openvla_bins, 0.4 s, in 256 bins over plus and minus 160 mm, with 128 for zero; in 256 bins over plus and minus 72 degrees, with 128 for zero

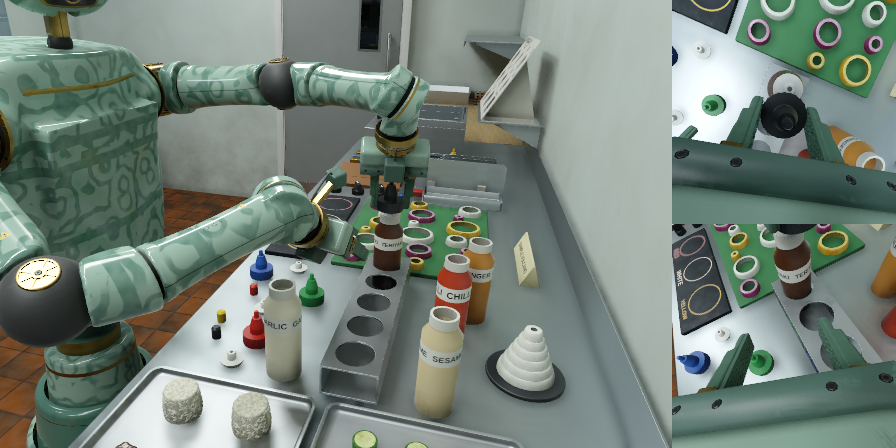R 9 40 848, 39 28 88, 86 23 -46, 72. L 98 -43 893, 1 71 70, 100 6 -7, 46. Base. Camera 1387, 2 -92 -39

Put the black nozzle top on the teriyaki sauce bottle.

161 127 175 142 149 127 167 128 128 128 128 128 128 86 128 128 128
